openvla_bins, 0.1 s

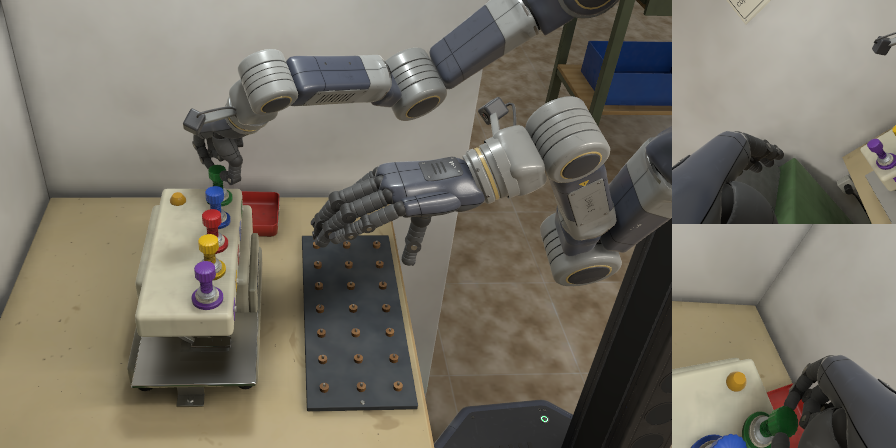R -185 -76 1177, -4 79 62, -66 -49 57, 12, tips 16 28 107, 17 65 108, 7 43 67, -9 40 59, -21 40 54. L 34 18 828, -50 72 48, 85 32 41, 96, tips 15 12 123, 21 -106 124, 4 -106 125, -13 -107 122, -28 -104 102. Base. Camera 1661, 4 -79 -62

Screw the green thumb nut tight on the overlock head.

128 128 128 129 111 115 45 128 126 129 127 129 127 128 128 129 128 128 128 128 128 128 128 128 128 128 128 128 255 128 128 128 128 128 128 128 128 128 128 128 128 128 128 128 128 128 128
